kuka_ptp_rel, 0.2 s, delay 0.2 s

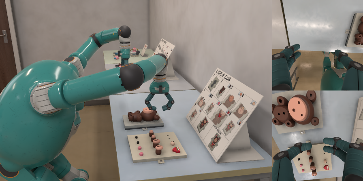R joints 132 49 -87 90 107 -86 69, 533 -44 101, 1 1 -100, 100 -1 1, 26, tips 0 -22 129, 12 21 130, -12 21 130. L joints 132 100 -72 124 -61 102 -28, 386 292 194, 1 0 -100, 9 -100 0, 94, tips 0 56 146, 12 -55 147, -12 -55 147. Torso joints 345. Base. Camera 371 -1196 596, 4 95 -32, 100 -5 -2

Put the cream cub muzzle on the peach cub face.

R: PTP_REL {A1 -1.03, A2 5.78, A3 -0.87, A4 1.31, A5 -0.37, A6 0.50, A7 -2.50}
R: GRIP(20.2)
R: SET_thumb({thumb_x 0.0, thumb_y 1.3, thumb_z 0.2})
R: SET_index({index_x 0.0, index_y -0.1, index_z 0.0})
R: SET_middle({middle_x 0.0, middle_y -0.7, middle_z 0.0})
L: PTP_REL {A1 0.10, A2 -0.02, A3 0.05, A4 -0.01, A5 0.06, A6 0.08, A7 0.06}
L: GRIP(94.5)
